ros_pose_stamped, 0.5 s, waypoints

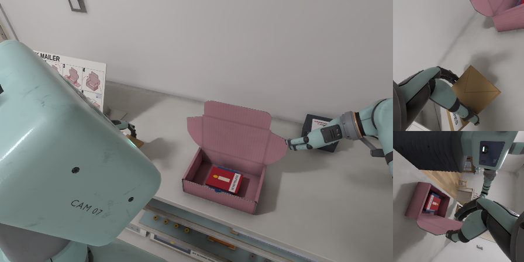R 549 -240 232, 50 51 -71, -71 70 0, 34, tips 13 16 105, 17 63 106, 3 63 105. L 505 310 77, 2 0 -100, -97 23 -2, 77, tips 13 11 103, 18 -78 105, 4 -79 105. Base. Camera 20 -184 691, 68 30 -67, 38 -92 -3
right_pose: {position: {x: 0.5485, y: -0.2403, z: 0.2321}, orientation: {x: -0.357, y: 0.852, z: 0.149, w: 0.353}}
right_gripper: {position: 0.0343}
right_thumb: {thumb_x: 0.0128, thumb_y: 0.0160, thumb_z: 0.1047}
right_index: {index_x: 0.0174, index_y: 0.0627, index_z: 0.1055}
right_middle: {middle_x: 0.0035, middle_y: 0.0630, middle_z: 0.1054}
left_pose: {position: {x: 0.5047, y: 0.3104, z: 0.0768}, orientation: {x: -0.619, y: 0.786, z: -0.005, w: 0.006}}
left_gripper: {position: 0.0767}
left_thumb: {thumb_x: 0.0129, thumb_y: 0.0107, thumb_z: 0.1032}
left_index: {index_x: 0.0179, index_y: -0.0785, index_z: 0.1053}
left_middle: {middle_x: 0.0036, middle_y: -0.0788, middle_z: 0.1049}
base: {forward: 0.0000, left: 0.0000, turn_left: 0.000}

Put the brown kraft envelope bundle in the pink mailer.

right_pose: {position: {x: 0.5485, y: -0.2402, z: 0.2321}, orientation: {x: -0.357, y: 0.852, z: 0.149, w: 0.353}}
right_thumb: {thumb_x: 0.0130, thumb_y: 0.0164, thumb_z: 0.1047}
right_middle: {middle_x: 0.0030, middle_y: 0.0628, middle_z: 0.1052}
left_pose: {position: {x: 0.5060, y: 0.2297, z: 0.1319}, orientation: {x: -0.638, y: 0.770, z: -0.005, w: 0.002}}
left_gripper: {position: 0.0618}
left_thumb: {thumb_x: 0.0135, thumb_y: -0.0180, thumb_z: 0.1072}
left_index: {index_x: 0.0175, index_y: -0.0618, index_z: 0.1052}
left_middle: {middle_x: 0.0036, middle_y: -0.0672, middle_z: 0.1042}
